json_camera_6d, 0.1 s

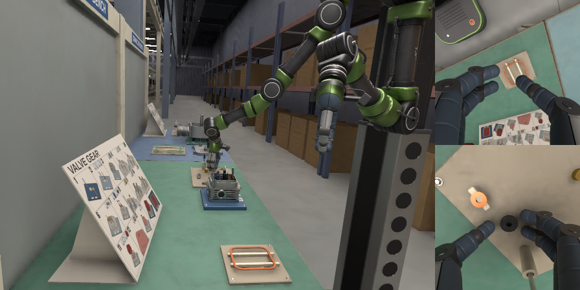R -18 119 1527, -6 98 19, -39 15 -91, 31, tips 0 -25 145, 12 24 147, -12 24 147. L 249 2 674, -6 98 19, -38 15 -91, 20, tips 0 19 145, 12 -18 146, -12 -18 147. Base. Camera 437, 6 -98 -19
{"right": {"position": [-0.018, 0.119, 1.527], "rotation": [0.919, 0.129, -0.372, -0.389, 0.151, -0.909], "gripper": 0.031, "thumb": [0.000, -0.025, 0.145], "index": [0.012, 0.024, 0.147], "middle": [-0.012, 0.024, 0.147]}, "left": {"position": [0.249, 0.002, 0.674], "rotation": [0.921, 0.131, -0.367, -0.385, 0.151, -0.911], "gripper": 0.020, "thumb": [0.000, 0.019, 0.145], "index": [0.012, -0.018, 0.146], "middle": [-0.012, -0.018, 0.147]}, "base": [0.000, 0.000, 0.000]}

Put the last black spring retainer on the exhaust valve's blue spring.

{"right": {"position": [-0.018, 0.120, 1.527], "rotation": [0.920, 0.126, -0.372, -0.388, 0.150, -0.909], "gripper": 0.030, "thumb": [0.000, -0.023, 0.145], "index": [0.012, 0.022, 0.147], "middle": [-0.012, 0.022, 0.147]}, "left": {"position": [0.249, 0.002, 0.675], "rotation": [0.921, 0.131, -0.367, -0.385, 0.151, -0.911], "gripper": 0.020, "thumb": [0.000, 0.019, 0.146], "index": [0.012, -0.018, 0.146], "middle": [-0.012, -0.018, 0.147]}, "base": [0.000, 0.000, 0.000]}
